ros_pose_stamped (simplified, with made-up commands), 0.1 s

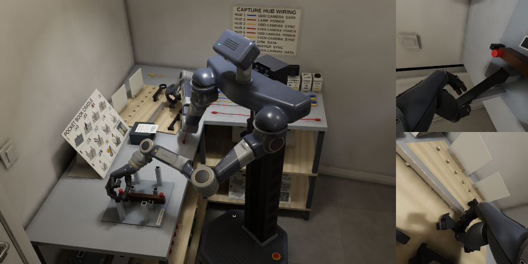R -25 -704 57, -21 -15 -97, 58 -82 0, 6, tips 15 36 125, 24 57 126, 8 56 126, -10 43 56, -22 42 51. L 615 -106 139, 52 50 -69, -70 71 -1, 31, tips 15 -24 124, 24 -70 126, 6 -69 125, -10 -41 61, -22 -40 55. Base. Camera 925 1011 1260, -44 -67 -60, -82 57 -5
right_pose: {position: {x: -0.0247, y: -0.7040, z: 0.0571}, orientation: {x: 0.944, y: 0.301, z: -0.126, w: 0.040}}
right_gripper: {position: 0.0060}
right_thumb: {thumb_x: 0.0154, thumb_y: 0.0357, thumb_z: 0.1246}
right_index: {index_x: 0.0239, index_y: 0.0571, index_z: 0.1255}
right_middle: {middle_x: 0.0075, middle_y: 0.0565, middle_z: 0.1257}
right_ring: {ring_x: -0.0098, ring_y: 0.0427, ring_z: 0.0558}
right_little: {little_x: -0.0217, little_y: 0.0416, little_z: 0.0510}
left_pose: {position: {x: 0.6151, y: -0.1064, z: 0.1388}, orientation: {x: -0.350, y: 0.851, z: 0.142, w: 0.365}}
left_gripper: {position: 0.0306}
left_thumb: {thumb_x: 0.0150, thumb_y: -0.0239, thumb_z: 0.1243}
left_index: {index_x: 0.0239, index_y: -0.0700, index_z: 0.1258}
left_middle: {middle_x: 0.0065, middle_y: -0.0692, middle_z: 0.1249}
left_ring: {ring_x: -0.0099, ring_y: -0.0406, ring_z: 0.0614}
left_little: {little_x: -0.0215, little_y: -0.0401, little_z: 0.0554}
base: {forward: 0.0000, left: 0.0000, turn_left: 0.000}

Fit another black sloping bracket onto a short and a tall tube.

right_pose: {position: {x: -0.0182, y: -0.7001, z: 0.0598}, orientation: {x: 0.942, y: 0.306, z: -0.125, w: 0.052}}
right_gripper: {position: 0.0000}
right_thumb: {thumb_x: 0.0169, thumb_y: 0.0513, thumb_z: 0.1195}
right_index: {index_x: 0.0229, index_y: 0.0501, index_z: 0.1232}
right_middle: {middle_x: 0.0061, middle_y: 0.0467, middle_z: 0.1208}
right_ring: {ring_x: -0.0099, ring_y: 0.0430, ring_z: 0.0557}
right_little: {little_x: -0.0214, little_y: 0.0416, little_z: 0.0510}
left_pose: {position: {x: 0.6154, y: -0.1068, z: 0.1445}, orientation: {x: -0.350, y: 0.851, z: 0.142, w: 0.365}}
left_gripper: {position: 0.0311}
left_thumb: {thumb_x: 0.0151, thumb_y: -0.0233, thumb_z: 0.1243}
left_index: {index_x: 0.0238, index_y: -0.0705, index_z: 0.1258}
left_middle: {middle_x: 0.0065, middle_y: -0.0689, middle_z: 0.1249}
left_ring: {ring_x: -0.0099, ring_y: -0.0405, ring_z: 0.0633}
left_little: {little_x: -0.0213, little_y: -0.0397, little_z: 0.0569}
base: {forward: 0.0001, left: 0.0000, turn_left: 0.000}
